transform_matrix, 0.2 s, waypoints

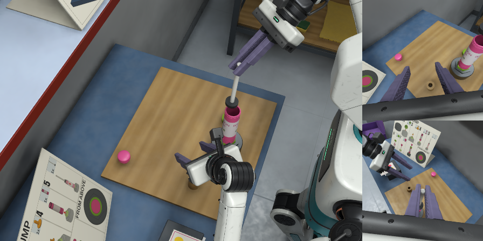R 419 -59 410, 46 52 -72, 75 -66 0, 11. L 470 109 227, 54 -45 -71, -64 -77 0, 64. Base. Camera 302 650 1239, 19 -52 -84, -93 -36 1
right matrix: 0.477 0.749 0.461 0.419 0.540 -0.663 0.518 -0.059 0.694 0.002 -0.720 0.410; gripper: 0.011
left matrix: 0.543 -0.642 0.541 0.470 -0.454 -0.766 -0.454 0.109 0.707 0.001 -0.708 0.227; gripper: 0.064
base: 0.000 0.000 0.000

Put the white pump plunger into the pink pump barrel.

right matrix: 0.462 0.766 0.447 0.413 0.553 -0.643 0.530 -0.057 0.694 0.002 -0.720 0.394; gripper: 0.007
left matrix: 0.543 -0.642 0.541 0.471 -0.454 -0.767 -0.454 0.109 0.706 0.000 -0.708 0.227
